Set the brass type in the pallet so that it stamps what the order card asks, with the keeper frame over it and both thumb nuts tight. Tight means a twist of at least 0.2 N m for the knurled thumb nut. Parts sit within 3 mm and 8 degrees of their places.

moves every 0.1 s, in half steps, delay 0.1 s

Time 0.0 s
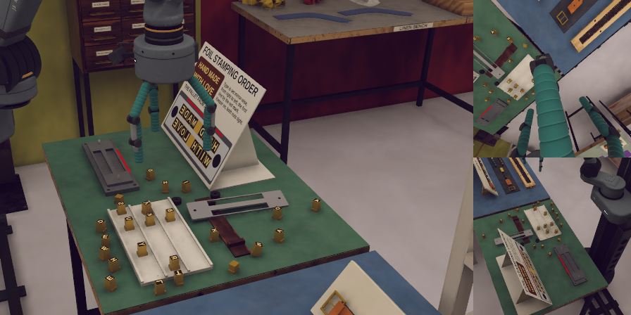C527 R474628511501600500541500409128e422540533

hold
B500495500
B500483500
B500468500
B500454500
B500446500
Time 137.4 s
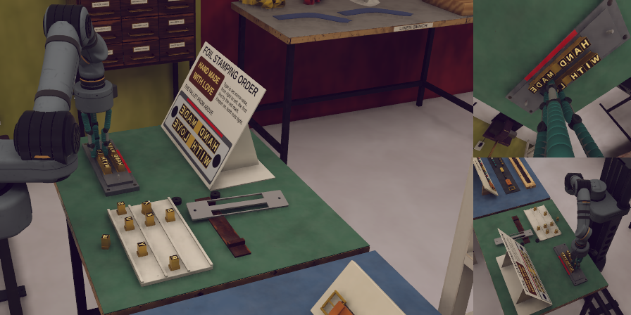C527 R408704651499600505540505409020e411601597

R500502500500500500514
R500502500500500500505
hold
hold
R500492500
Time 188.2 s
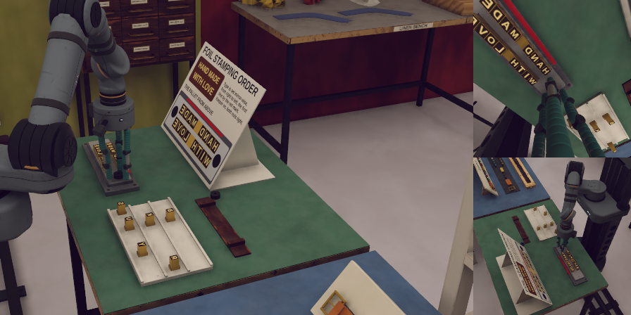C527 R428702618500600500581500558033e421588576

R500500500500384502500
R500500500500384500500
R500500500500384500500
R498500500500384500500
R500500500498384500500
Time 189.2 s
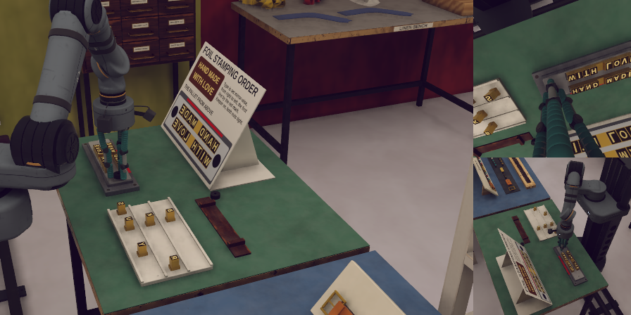C527 R428702618500600500425500566025e421587578

R500500500500616500500
R500500500500618500500
R500500500500618498500
R500500500500618498500
R500500500500618498500
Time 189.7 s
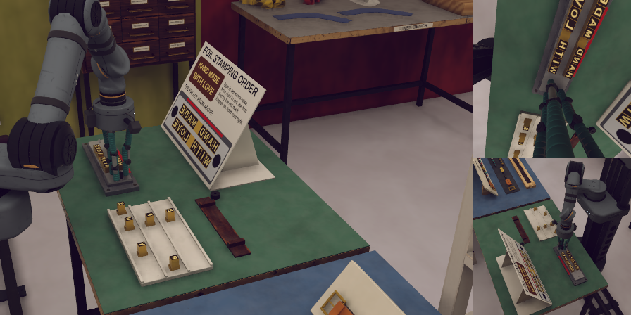C527 R428702618500600500506500600023e421588577

R502500500500618500500
R502500500500618498500
R502500500500618498500
R502500500500618498500
R502500500500616498500
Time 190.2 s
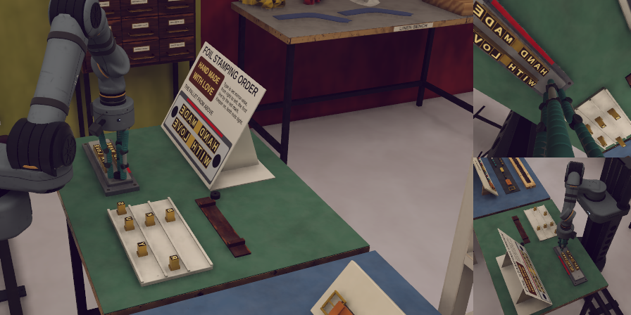C527 R428702618500600500596500529023e421588577

R502500500500616498500
R501500498500618498500
R501500498500618498500e494512485
R501500498500618498500
R501500498500618498500
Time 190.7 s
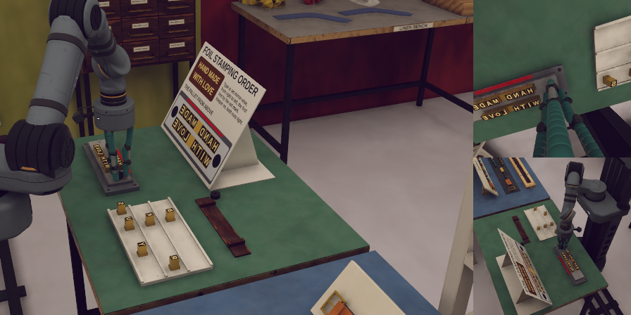C527 R428702618499600500570500428023e421590575

R501500498500618498500
R500500498500618498500
R500500498500618498500
R500500498500618498500
R500500498498616499500e496510493
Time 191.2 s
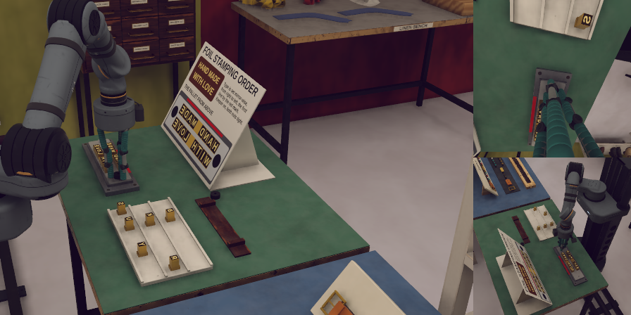C527 R428702618499600501467500406023e421591574

R500500498498618499500
R500500498500618498500
R500500498500618498500
R500500498498610499500
R500500500498570500500
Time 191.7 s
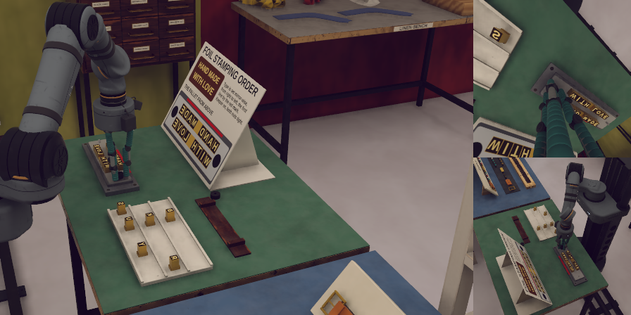C527 R428702618500600501401500486023e420593572

hold
hold
R500500500500500500500
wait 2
R500500500500496500514
R500500500500484500509
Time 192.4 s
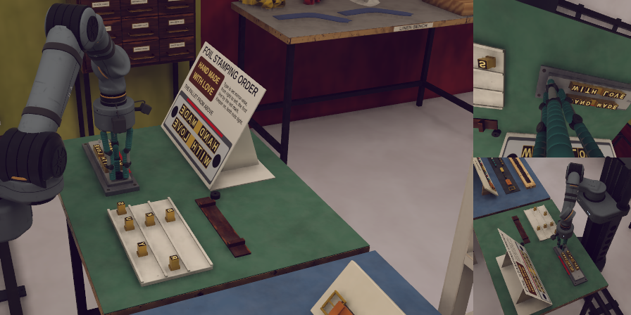C527 R428702618500600500401500517023e420594572

R500500500500446500500
R500500500500406500500
R500502500500386500500
R500500500500382500500
R500500500498382500500
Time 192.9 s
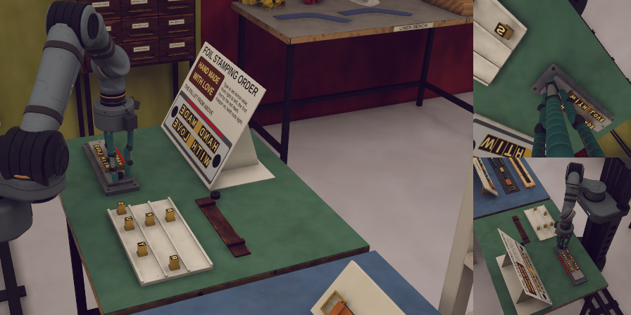C527 R428702618500600500409500458032e420592573

R500500500500382500500
R500500500500382500500
R500500500500382500500
R500500500499382502500e502498501
R500500500499382502500
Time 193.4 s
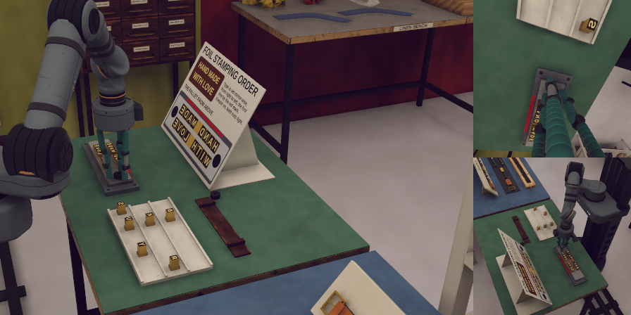C527 R428702618500600501497501400032e421590574

R500500500500382500500
R500500500500384500500
R500500500498384500500
R500500502500382500500
R500500500500382502500
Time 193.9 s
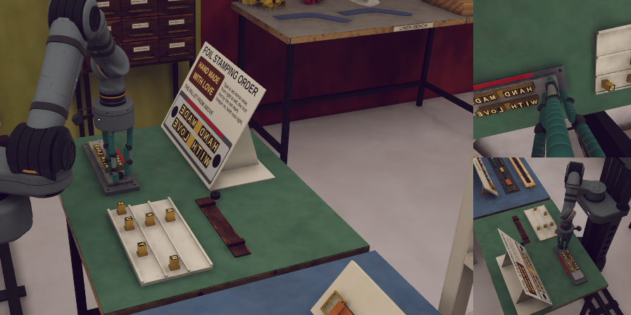C527 R428702618500600500588500452032e421589576

R500500498498384500500
R500500500498382500500
R500500500500382500500
R500500500500382502500
R500500500500382500500e500502502
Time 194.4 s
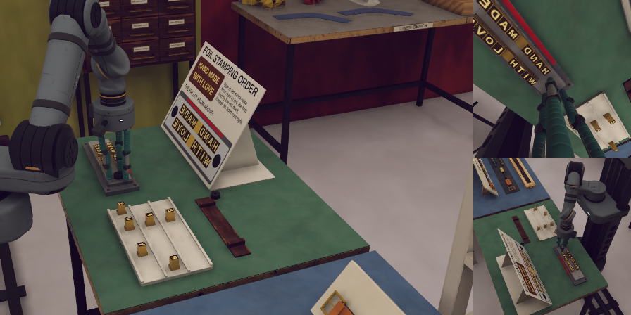C527 R428703618500600500588500548032e421588577

R500500500498382500500
R500500500498382500500
R500500500500382500500
R500500500500384500500
R500498500500382500500
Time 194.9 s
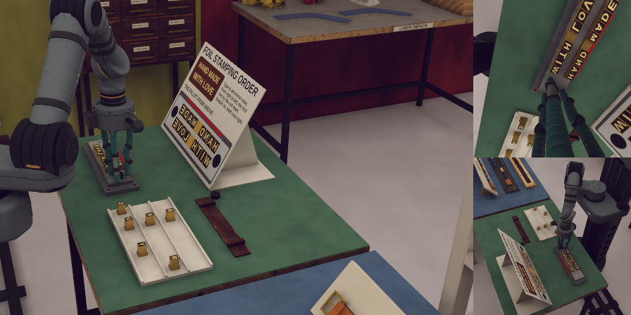C527 R428703618500600500486500599032e421587578

R500500502500390502484
R500500500500436500500
R500500498500490500500
R500500498500550500500e500506494
R500500498500596500500
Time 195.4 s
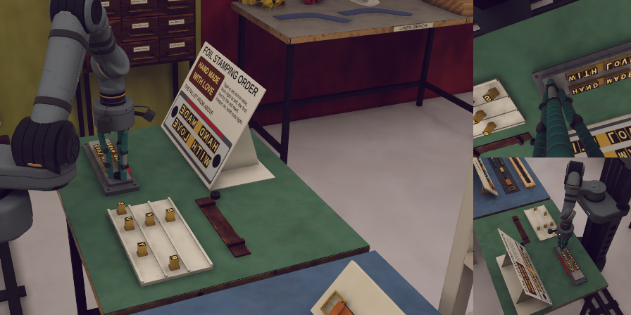C527 R428702618500600500424500565025e421586578

R500500498500616500500
R500500500500618500500
R500500500500618500500
R500500500500618500500
R500500500500618500500e500506494
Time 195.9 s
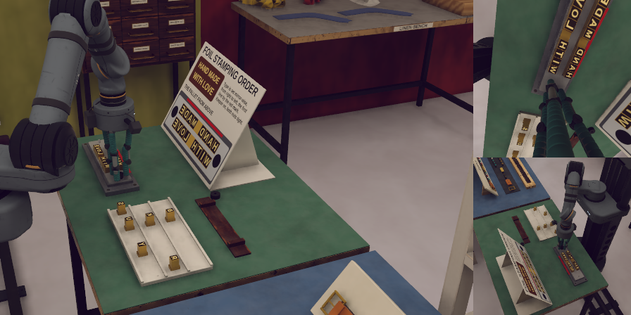C527 R428702618500600501516499599023e421587577

R500500500500618500500
R500500500500618500500
R500500500500618498500
R500500500500618498500
R500500500500616500500
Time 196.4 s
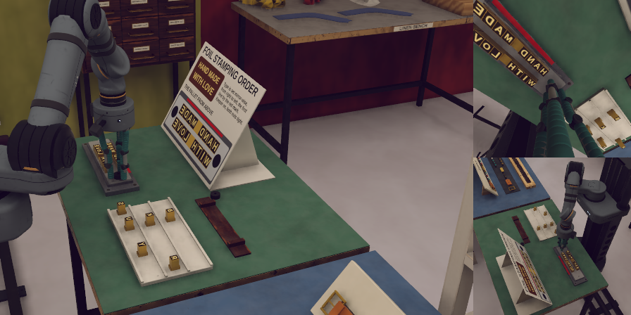C527 R428702618500600500595500530023e421588576

R500500500500616500500
R500500500500618500500
R500500500500618500500
R502500500500618498500
R502500500500618498500
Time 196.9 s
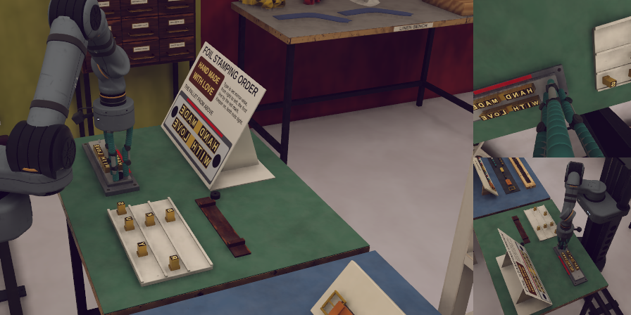C527 R428702618500600500570500429023e421589576

R502500500500618498500e495514489
R502500500500618498500
R502500500501618498500
R502500500501618498500
R502500500500618498500
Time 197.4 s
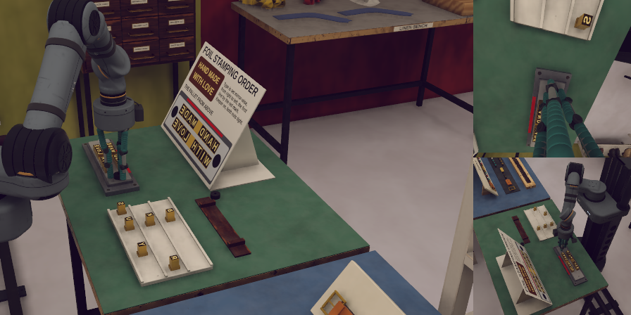C527 R428702618499600500479500402023e421591574

R501500498500618498500
R501500498500618498500
R501502498500616498500
R501502498500608498500e497510495
R501502498500570498500
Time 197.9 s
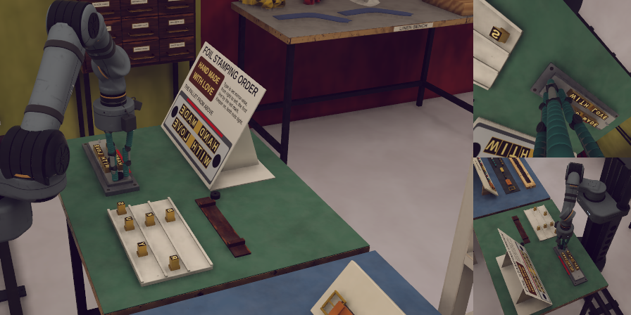C527 R428703618499600501401500485023e420593573

hold
hold
hold
R501500498498496499514
R501500498498484499509
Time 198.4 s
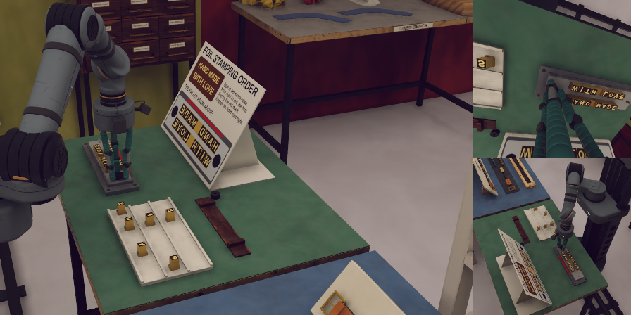C527 R428703618500600501401500516023e420593572

R501502498500444500500
R498500500500404502500
R498500500500386500500
R500500500500382500500
R500500500500382500500
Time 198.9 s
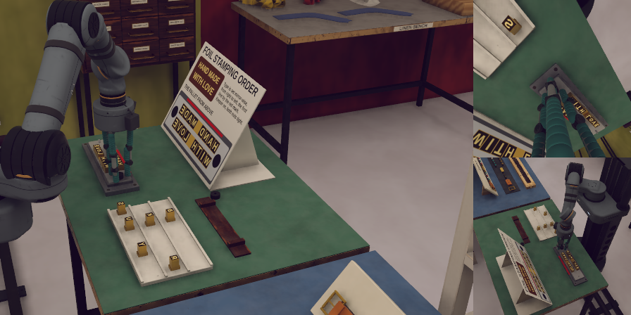C527 R428703618500600500415500447032e420592573

R500500500500382500500
R500500500498382500500e499502502
R500498502499382502500
R500500500500384502500
R500502500500384502500
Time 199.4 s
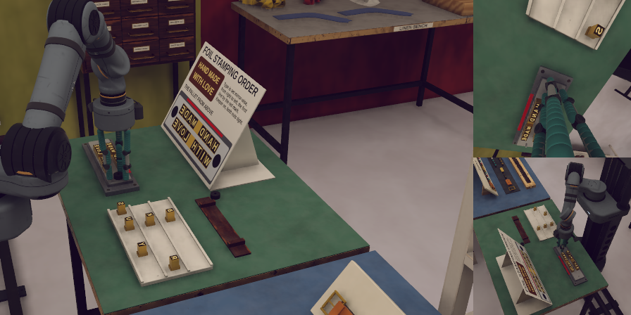C527 R428702618500600500509500400032e421591574

R500500500500382500500
R500498500500382500500
R500500500500382500500
R500500502500382502500
R500500500498384500500
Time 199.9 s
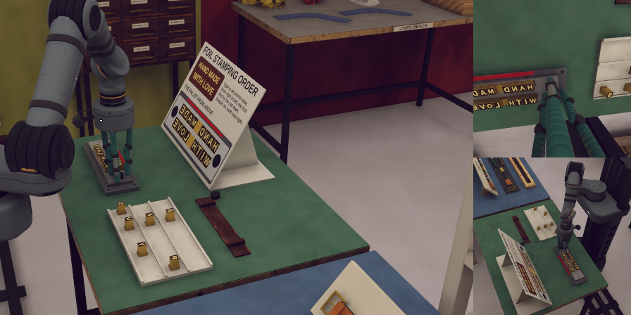C527 R428703618500600501588500453032e421589575

R500500500498384500500
R498500500498382500500e500502500
R500500500500382500500
R500500498500384500500
R500500500500382502500
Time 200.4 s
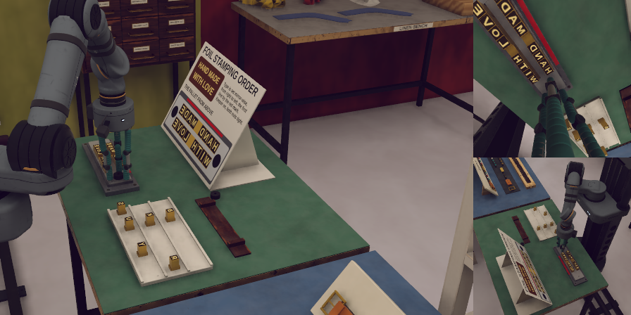C527 R428703618500600500575500566032e421589576

R500500502499382502500
R500500500498382500500
R500500500500382500500
R500500500500382500500
R500500500500382500500
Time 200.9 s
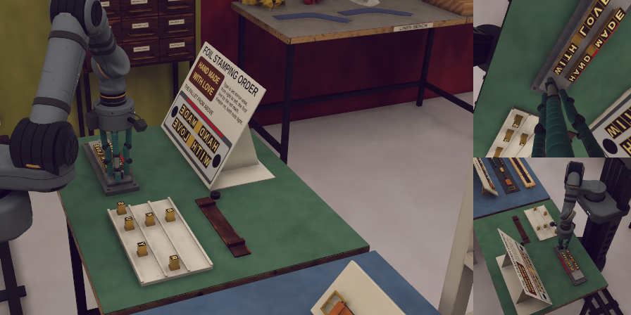C527 R428703618500600500475500597032e421587578

R500500500500392500484
R500500500500436500500
R500500498500490500500
R500500500500550500500e500508492
R502500500500596500500
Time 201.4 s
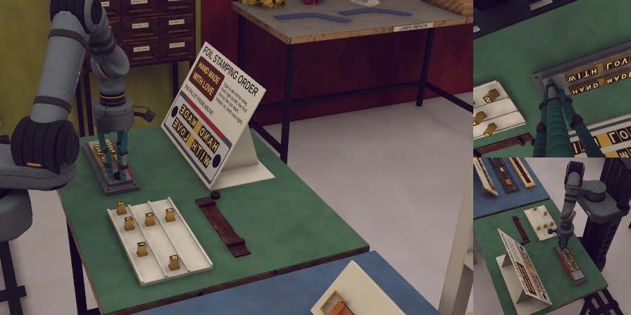C527 R428703618500600500428500570024e421587578

R502500500500616500500
R502500500500620498500
R501500498500620498500
R501500498500618498500
R501500498500616500500
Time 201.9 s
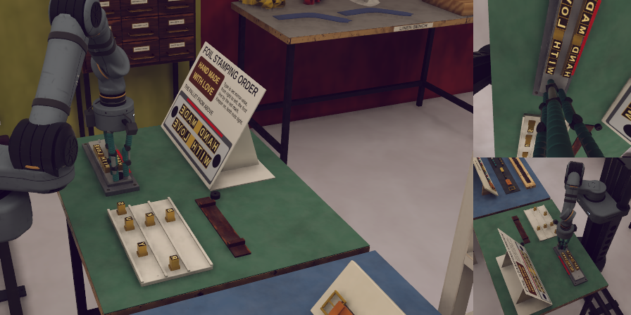C527 R428703618500600500527500596023e421588577

R500500498500616500500
R500500498500618498500
R500500498500618498500
R500500498500618500500
R500500498500618500500
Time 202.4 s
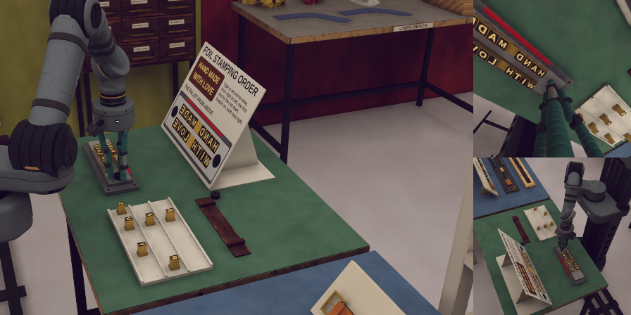C527 R428703618500600500598500520023e421588577

R500500498500616500500
R500500498500618498500
R500500498500618498500
R500500498500618498500
R500500500500618500500
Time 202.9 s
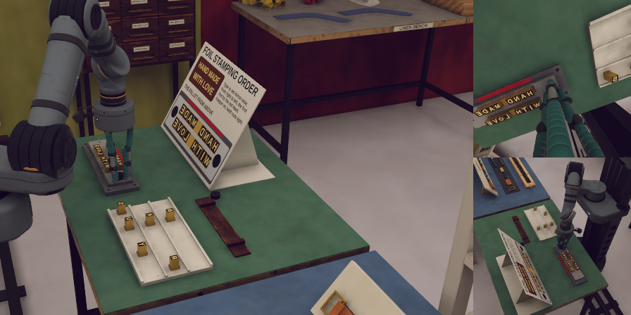C527 R428703618500600500562500422023e421589576

R500500500500618498500
R500500500500618498500
R500500500500618498500
R500500500500616498500
R500500500500616498500
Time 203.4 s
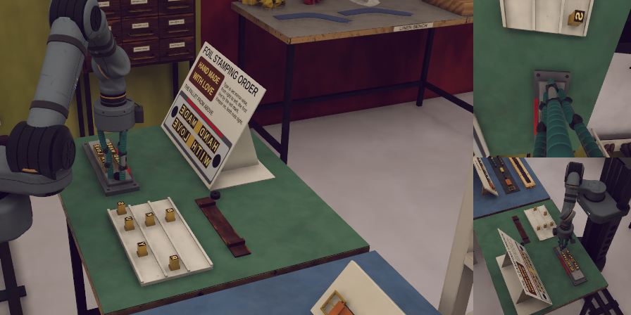C527 R428703618500600500458500409023e421590576

R500500500500618498500
R500500500500618498500
R502500500500618498500
R502500500500610498500
R502500500500568498500e490530478
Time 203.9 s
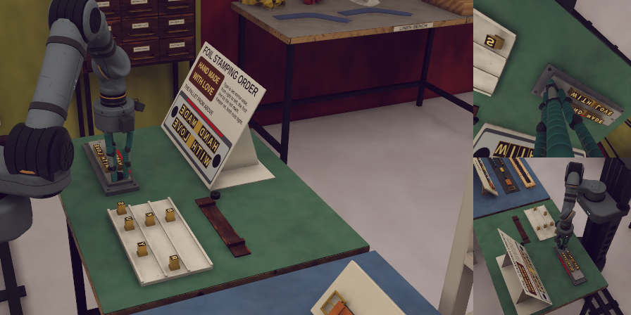C527 R428703618499600500400499495023e421590575

R502500500500524498500
hold
hold
R502500500500496500515
R502500500500484500509
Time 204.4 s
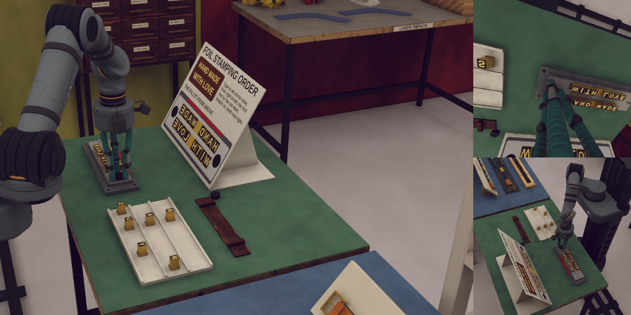C527 R428703618500600500401500515023e420594572

R502500500500446500500
R500500500500408500500
R499500502500388500500
R500500500500384500500
R500500500500386500500
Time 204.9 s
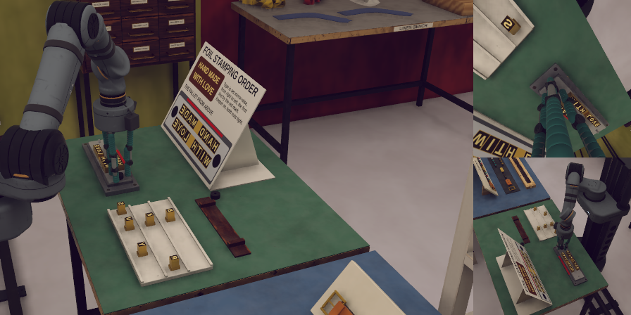C527 R428703618500600500409500458032e420593573

R500500500500386500500
R500500500498386500500
R500500500498386500500
R500500500500386502500
R498500500500384502500e500502500
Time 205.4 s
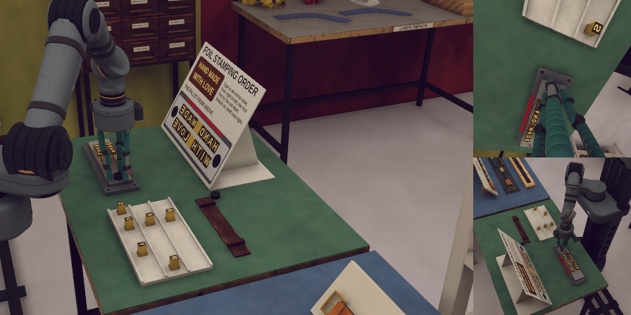C527 R428703618500600500505500400032e421591575

R500500500500384500500
R500500500500386500500
R500500500498386500500
R500500500498386500500
R500500500500386502500
